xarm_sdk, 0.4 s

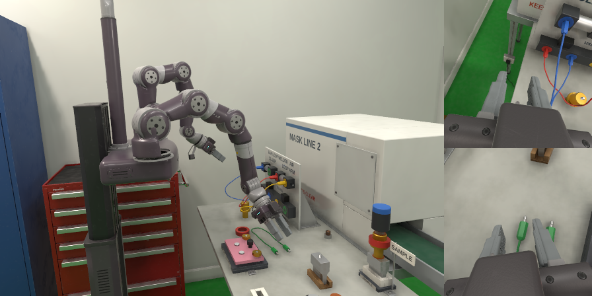R 503 -226 52, 35 -64 -69, -87 -49 1, 42. L 386 287 237, 74 10 -67, 14 -99 0, 33. Base. Camera 69 -1228 594, 21 96 -19, 98 -22 -3
right.set_servo_cartesian([502.6, -226.2, 52.0, 179.2, -46.6, -60.3])
right.set_gripper_position(383)
left.set_servo_cartesian([386.5, 287.3, 237.3, 179.9, -47.9, 8.1])
left.set_gripper_position(302)
base.move(0.0, 0.0, 0.0)

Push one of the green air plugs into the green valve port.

right.set_servo_cartesian([504.1, -228.3, 49.7, 179.2, -46.6, -60.3])
left.set_servo_cartesian([386.6, 287.4, 237.3, 179.9, -47.9, 8.1])
